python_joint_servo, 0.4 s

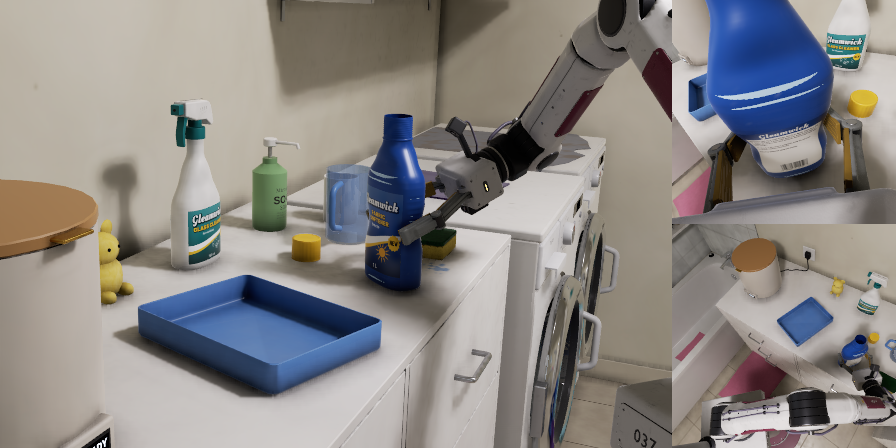R joints 96 48 88 -112 -77 -136, 209 -572 955, 91 2 -42, 2 -100 1, 101. Camera 812 635 1322, -37 -89 -26, -92 38 3
arm.servo_j([1.678, 0.846, 1.534, -1.963, -1.342, -2.372])
arm.gripper.move(0.101)

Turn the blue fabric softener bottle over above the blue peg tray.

arm.servo_j([1.655, 0.746, 1.529, -2.007, -1.408, -2.202])
arm.gripper.move(0.091)
